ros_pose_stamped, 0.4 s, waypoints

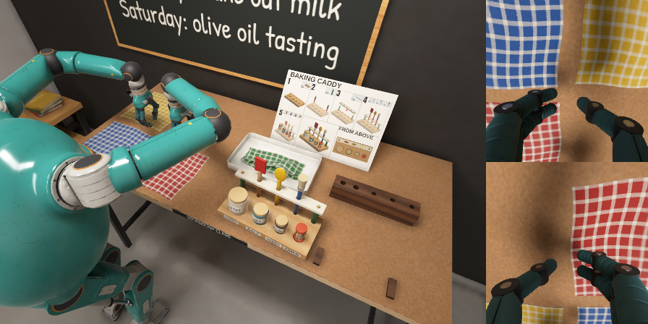R 525 -92 86, 9 1 -100, -99 -4 -9, 26, tips 0 -22 146, 12 21 147, -12 21 146. L 518 88 85, 10 0 -100, 99 3 10, 26, tips 0 22 145, 12 -21 146, -12 -21 146. Base. Camera -132 -749 828, 60 36 -71, 51 -86 0
right_pose: {position: {x: 0.5247, y: -0.0919, z: 0.0863}, orientation: {x: -0.721, y: 0.692, z: -0.031, w: 0.035}}
right_gripper: {position: 0.0260}
right_thumb: {thumb_x: 0.0000, thumb_y: -0.0221, thumb_z: 0.1456}
right_index: {index_x: 0.0115, index_y: 0.0214, index_z: 0.1469}
right_middle: {middle_x: -0.0115, middle_y: 0.0206, middle_z: 0.1463}
left_pose: {position: {x: 0.5181, y: 0.0881, z: 0.0851}, orientation: {x: 0.696, y: 0.717, z: 0.034, w: 0.035}}
left_gripper: {position: 0.0261}
left_thumb: {thumb_x: 0.0000, thumb_y: 0.0220, thumb_z: 0.1451}
left_index: {index_x: 0.0115, index_y: -0.0210, index_z: 0.1465}
left_middle: {middle_x: -0.0115, middle_y: -0.0215, middle_z: 0.1464}
base: {forward: 0.0000, left: 0.0000, turn_left: 0.000}

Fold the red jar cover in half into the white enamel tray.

right_pose: {position: {x: 0.3990, y: -0.1838, z: 0.0681}, orientation: {x: -0.721, y: 0.693, z: 0.012, w: -0.004}}
right_gripper: {position: 0.0413}
right_thumb: {thumb_x: 0.0000, thumb_y: -0.0301, thumb_z: 0.1456}
right_index: {index_x: 0.0115, index_y: 0.0294, index_z: 0.1469}
right_middle: {middle_x: -0.0115, middle_y: 0.0289, middle_z: 0.1464}
left_pose: {position: {x: 0.3924, y: 0.0175, z: 0.0652}, orientation: {x: 0.697, y: 0.717, z: -0.007, w: -0.006}}
left_gripper: {position: 0.0415}
left_thumb: {thumb_x: 0.0000, thumb_y: 0.0300, thumb_z: 0.1451}
left_index: {index_x: 0.0115, index_y: -0.0290, index_z: 0.1465}
left_middle: {middle_x: -0.0115, middle_y: -0.0293, middle_z: 0.1464}
